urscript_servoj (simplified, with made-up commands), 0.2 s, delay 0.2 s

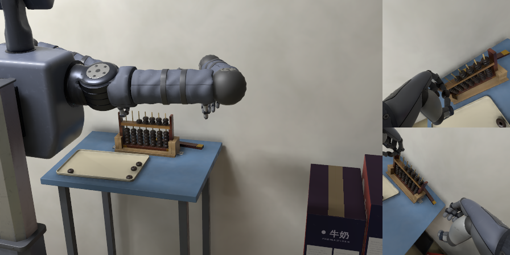R joints 112 84 -118 113 -99 47 -166, 497 -380 1077, 0 0 -100, 95 30 0, 33, tips 15 23 125, 21 71 125, 4 71 126, -12 72 122, -28 73 109. L joints 89 7 -104 95 51 -84 104, 532 -52 1016, -1 0 -100, -99 -17 1, 9, tips 18 -30 106, 18 -64 107, 7 -45 62, -10 -43 56, -22 -42 51. Torso joints 796. Camera -1049 -842 1707, 87 29 -39, 31 -95 -2
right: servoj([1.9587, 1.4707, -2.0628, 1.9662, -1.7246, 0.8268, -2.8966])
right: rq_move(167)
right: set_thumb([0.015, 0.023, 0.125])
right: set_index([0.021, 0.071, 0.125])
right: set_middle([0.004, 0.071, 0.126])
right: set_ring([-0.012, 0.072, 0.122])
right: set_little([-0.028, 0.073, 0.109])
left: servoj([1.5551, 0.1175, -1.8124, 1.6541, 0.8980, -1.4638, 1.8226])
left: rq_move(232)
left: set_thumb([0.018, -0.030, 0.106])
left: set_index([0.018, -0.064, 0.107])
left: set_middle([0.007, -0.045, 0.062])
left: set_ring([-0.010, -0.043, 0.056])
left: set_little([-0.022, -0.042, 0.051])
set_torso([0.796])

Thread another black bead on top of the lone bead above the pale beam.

right: servoj([1.9571, 1.4708, -2.0641, 1.9661, -1.7261, 0.8239, -2.8962])
right: set_middle([0.004, 0.071, 0.125])
left: servoj([1.5656, 0.1068, -1.7834, 1.4635, 0.9317, -1.2107, 1.4528])
left: rq_move(255)
left: set_thumb([0.018, -0.037, 0.103])
left: set_index([0.019, -0.057, 0.104])
left: set_little([-0.022, -0.041, 0.051])
set_torso([0.797])
